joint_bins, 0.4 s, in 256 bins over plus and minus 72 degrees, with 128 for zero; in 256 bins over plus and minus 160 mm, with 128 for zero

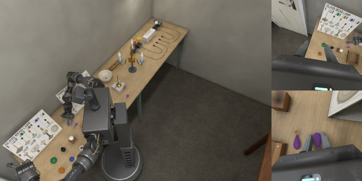R joints 67 43 -121 91 -15 0 -124, 473 -223 16, 15 52 -84, 96 -27 0, 29. L joints 135 60 -122 119 -53 5 -59, 552 320 473, 52 -32 -79, -52 -86 0, 55. Torso joints 933. Base. Camera -222 700 1752, -2 -59 -80, -100 7 -4

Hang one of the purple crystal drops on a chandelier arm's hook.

134 135 127 141 121 119 132 56 128 128 128 128 128 128 128 127 128 128 128 128
